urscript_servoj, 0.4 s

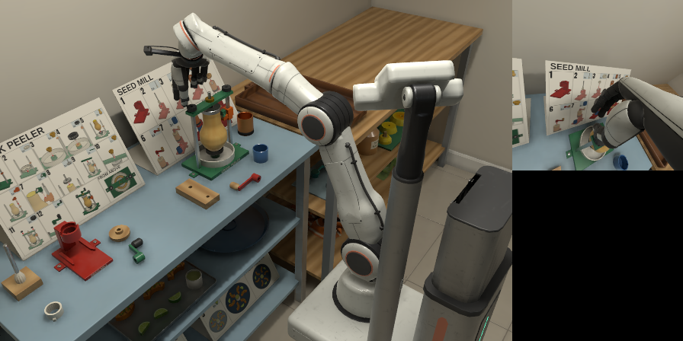R joints -1 18 62 -44 81 25, 746 -32 252, 9 10 -99, 75 -66 1, 22, tips 12 52 172, 33 95 178, 9 96 178, -14 57 94, -30 55 84. Torso joints 334. Base. Camera -326 853 985, 53 -60 -59, -77 -64 -4
servoj([-0.0250, 0.3208, 1.0737, -0.7673, 1.4051, 0.4343])
rq_move(214)
set_thumb([0.012, 0.052, 0.172])
set_index([0.033, 0.095, 0.178])
set_middle([0.009, 0.096, 0.178])
set_ring([-0.014, 0.057, 0.094])
set_little([-0.030, 0.055, 0.084])
set_torso([0.334])
set_base([0.000, 0.000, 0.0000])

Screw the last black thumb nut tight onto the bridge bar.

servoj([0.0273, 0.2765, 1.1083, -0.5893, 1.3186, 0.1612])
rq_move(192)
set_thumb([0.019, 0.039, 0.176])
set_base([0.000, 0.000, 0.0004])
